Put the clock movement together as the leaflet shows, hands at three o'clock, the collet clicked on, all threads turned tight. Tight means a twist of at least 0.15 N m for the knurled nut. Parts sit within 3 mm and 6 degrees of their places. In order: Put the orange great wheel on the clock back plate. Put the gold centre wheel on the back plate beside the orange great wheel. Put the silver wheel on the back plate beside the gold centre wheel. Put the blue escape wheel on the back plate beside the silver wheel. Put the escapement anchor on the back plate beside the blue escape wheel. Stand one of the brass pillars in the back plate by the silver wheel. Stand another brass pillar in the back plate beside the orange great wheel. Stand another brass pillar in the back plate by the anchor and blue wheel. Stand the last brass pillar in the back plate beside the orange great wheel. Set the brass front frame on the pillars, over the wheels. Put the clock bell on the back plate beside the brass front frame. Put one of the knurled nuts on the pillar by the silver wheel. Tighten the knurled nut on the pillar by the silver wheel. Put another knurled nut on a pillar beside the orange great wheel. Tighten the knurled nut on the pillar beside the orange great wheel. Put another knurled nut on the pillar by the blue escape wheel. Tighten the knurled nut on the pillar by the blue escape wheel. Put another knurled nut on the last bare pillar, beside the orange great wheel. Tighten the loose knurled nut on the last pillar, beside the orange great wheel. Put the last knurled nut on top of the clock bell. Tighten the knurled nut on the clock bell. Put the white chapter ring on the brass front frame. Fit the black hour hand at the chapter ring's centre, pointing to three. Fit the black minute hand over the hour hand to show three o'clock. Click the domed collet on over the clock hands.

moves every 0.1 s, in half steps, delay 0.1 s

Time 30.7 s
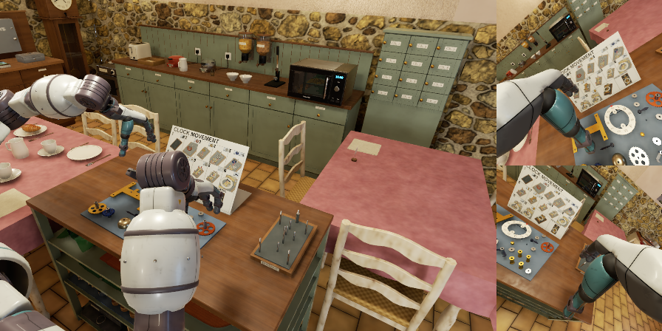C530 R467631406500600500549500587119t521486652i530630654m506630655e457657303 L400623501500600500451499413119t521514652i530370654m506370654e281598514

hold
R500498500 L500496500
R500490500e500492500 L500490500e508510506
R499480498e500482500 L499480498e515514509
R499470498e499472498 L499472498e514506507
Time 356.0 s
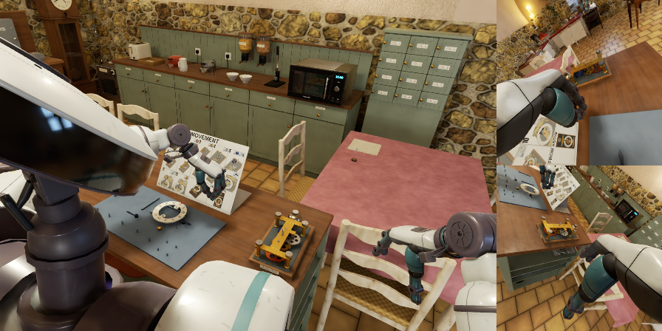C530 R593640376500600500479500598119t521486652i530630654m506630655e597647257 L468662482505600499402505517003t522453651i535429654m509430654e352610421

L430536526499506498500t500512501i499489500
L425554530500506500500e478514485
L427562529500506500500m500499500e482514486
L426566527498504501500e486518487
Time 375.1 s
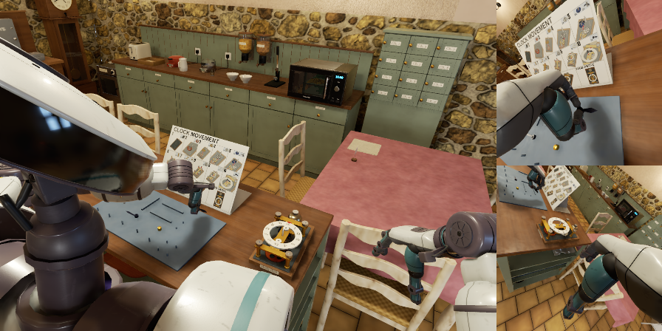C530 R593640376500600500479500598119t521486652i530630654m506630655e597647257 L459676477500600500500500400000t524458633i527429636m509446579e349613419

L597476467501498502500e585508534
L601492468e592514530
L601500468500498500500e594516527
L599500466500498500500e593514523
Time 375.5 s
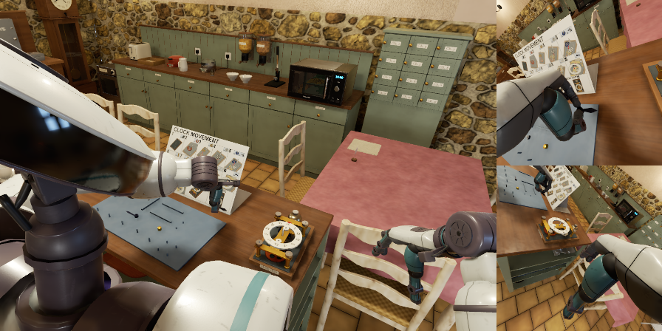C530 R593640376500600500479500598119t521486652i530630654m506630655e597647257 L480671470500600499501499400001t524458633i527429636m509444579e368616425

L599500466500498500500e596514519
L599498466500498500500e599510514
L599500466500498500500e600510509
L601502466e600510505
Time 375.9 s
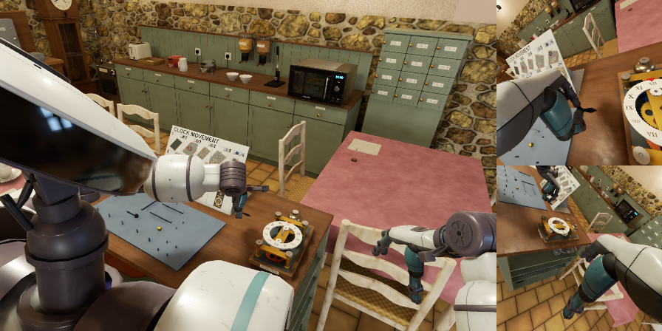C530 R593640376500600500479500598119t521486652i530630654m506630655e597647257 L501671463500600499503499400001t524458633i527429636m509444579e388618428

L601500466502498499500e602508503
L599498466e601506499
L595500467500498500500e597506493
L586502472500498500500e586504490
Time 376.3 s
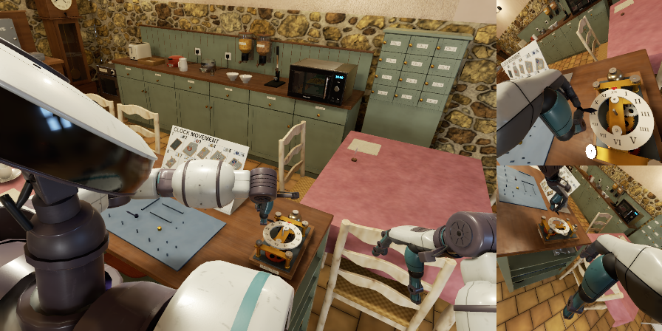C530 R593641376500600500479500598119t521486652i530630654m506630655e597647257 L522671455499600499504499400001t524458633i527429636m509444579e410620428

L568506476e570504490
L540514486e539508492
L515516494e515508494
hold
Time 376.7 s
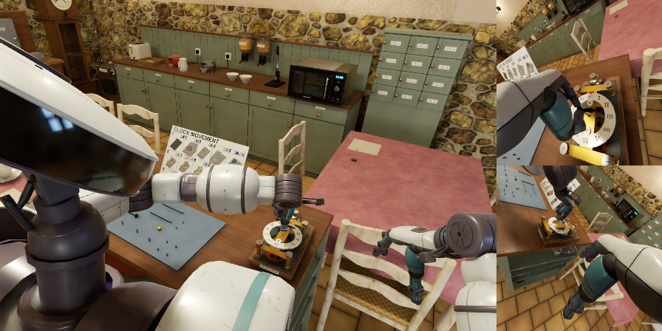C530 R594640376500600500479500598119t521486652i530630654m506630655e597647257 L534673451499600499505499400001t524458633i527429636m509444579e420621426

L498504501
hold
hold
hold
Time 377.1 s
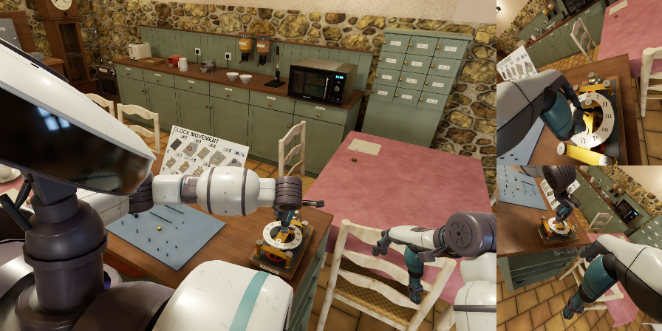C530 R593640376500600500479500598119t521486652i530630654m506630655e596647257 L534674451499600499505499400001t524458633i527429636m509444579e420621426

hold
hold
L500500500499498496500
L500500500498500492500
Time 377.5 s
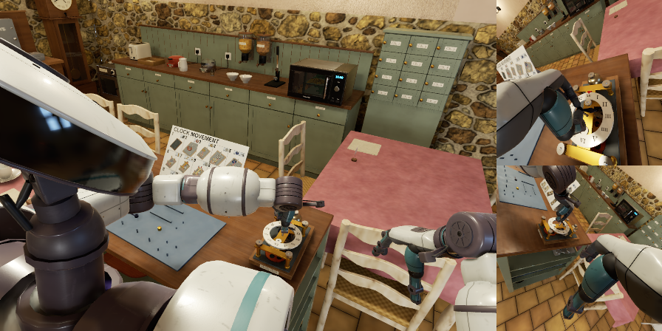C530 R593640376500600500479500598119t521486652i530630654m506630655e596647257 L534674451501600499505499400001t524458633i527429636m509444579e420622426

L498500501497500490500
L496502501497500490500
L498506501
L500510500499502496500
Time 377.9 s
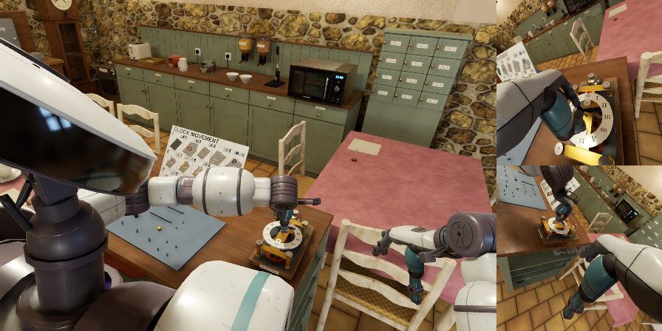C530 R593640376500600500479500598119t521486652i530630654m506630655e596647257 L534675451506600498505497400001t524458633i527429636m509444579e416624426

L502510499
L500512500
L500518500
L500526500
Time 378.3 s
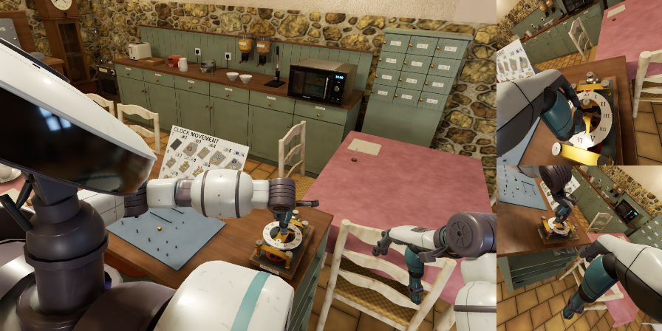C530 R593640376500600500479500598119t521486652i530630654m506630655e596647257 L534677451507600497504497400001t524458633i527429636m509444579e415625425

L500526500
L500522500e502504499
L500516500
L500510500
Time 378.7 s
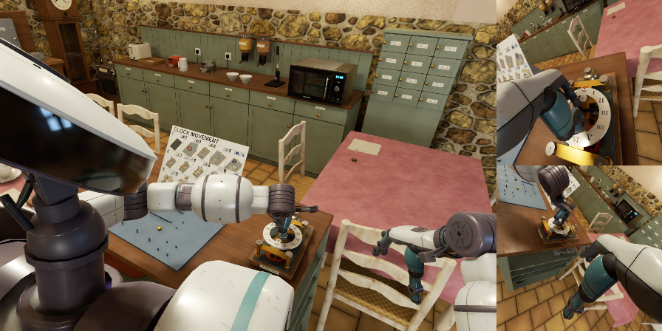C530 R593640376500600500479500598119t521486652i530630654m506630655e597647257 L534682451507600497504497400001t524458633i527429636m509444579e415627425

L500506500
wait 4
Lt501497499i501503498
Lt499500500i500501500
Lt500501500i500499500
hold
Lt500502500i500498500
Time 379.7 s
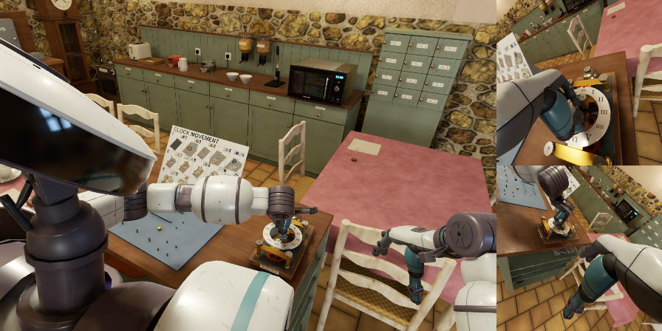C530 R593640376500600500479500598119t521486652i530630654m506630655e597647257 L534683451507600497504497400003t524460634i527428636m509444579e415627424

Lt500502500i500498500
Lt500506500i499495500m500500501
Lt500504500i499493500m500501506
Lt500502500m500502509
Lt500499500m500502509
L500494500t500499500m500500507
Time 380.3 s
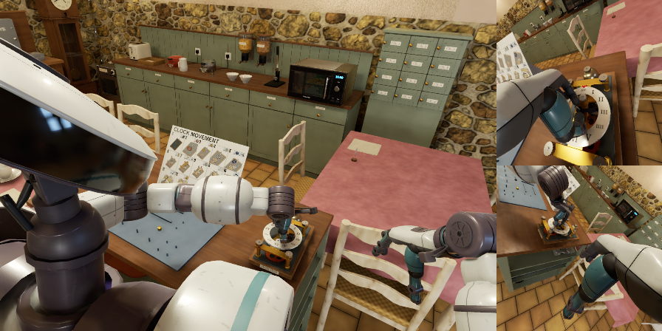C530 R593640376500600500479500598119t521486652i530630654m506630655e597647257 L534683451507600497504497400010t524463633i526421636m509446586e415627424

L500482500m500499505
L488476503498496501500t500501500
L469482508499492502500m500500502
L442492515501488502500e456496507
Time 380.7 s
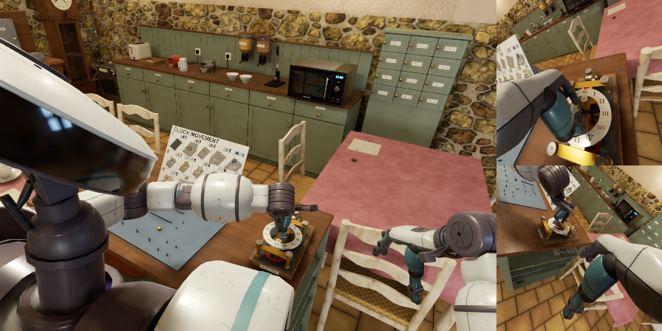C530 R593640376500600500479500598119t521486652i530630654m506630655e597647257 L532679451507600497506496400010t524463633i526421636m509445592e413626425

L415498524501484502500e434498507
L400498528499482502500e422500504
L394500528497480503500e419500500
L395500527499480502500e421498498
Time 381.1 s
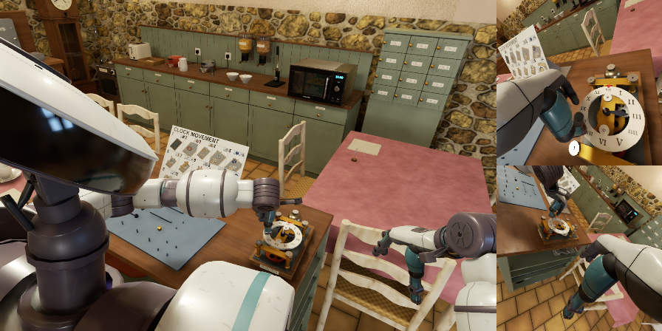C530 R593640376500600500479500598119t521486652i530630654m506630655e596647257 L514679456506600498518497402010t524464633i526421636m509446593e398626426

L396500529499480502500e423498497
L396500529499478502500e424496495
L395502527499478504500e426496492
L396500529499480504500e427492490
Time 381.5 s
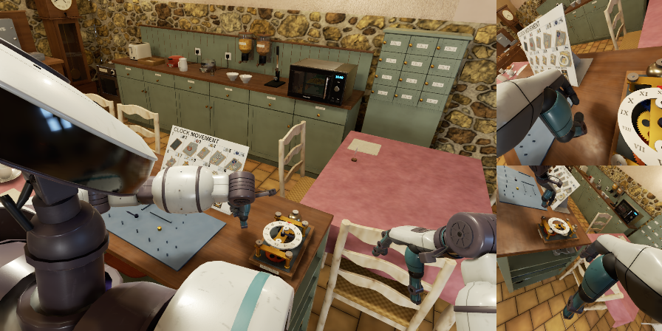C530 R593640376500600500479500598119t521486652i530630654m506630655e596647257 L492679462506600498533496406010t524464633i526421636m509446593e381625425

L396500529499480502500e426492486
L396500529499480502500e428492484
L395500527499480502500e430490483
L395502527499478502500e431490483
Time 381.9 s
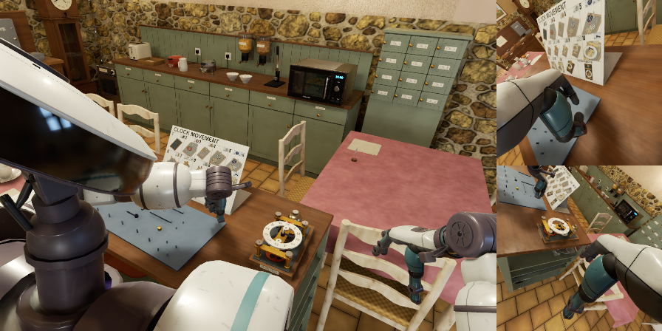C530 R593640376500600500479500598119t521486652i530630654m506630655e596647257 L469679469504600498547496412010t524464633i526421636m509446593e365624421

L394500530499478504500e433488480
L394500530499480504500e436486477
L396498529501480502500e436486477
L395500527501480502500e438486477
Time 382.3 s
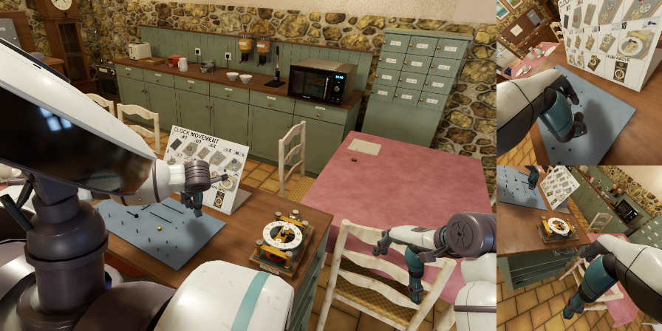C530 R593640376500600500479500598119t521486652i530630654m506630655e596647257 L447679475503600498560497420010t524464633i526421636m509446593e350621417

L395502527499480502500e442486476
L396498529501480502500e446482475
L395502527501478502500e448484474
L395512527501480502500e452488473
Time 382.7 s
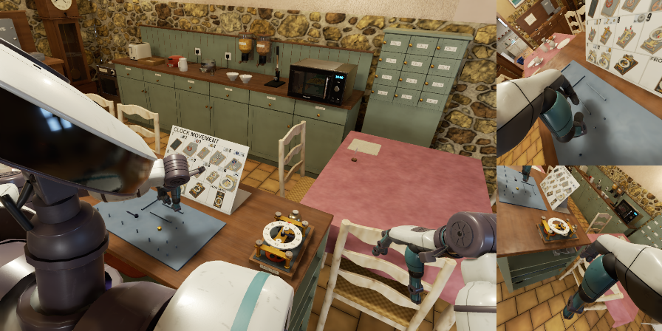C530 R593640376500600500479500598119t521486652i530630654m506630655e596647257 L424679481502600499571497430010t524464633i526421636m509446593e338618411

L399528526501480502500e458494474
L402542528501480502500e464500474
L405556525501482502500e471506475
L413560523501484504500e477508477
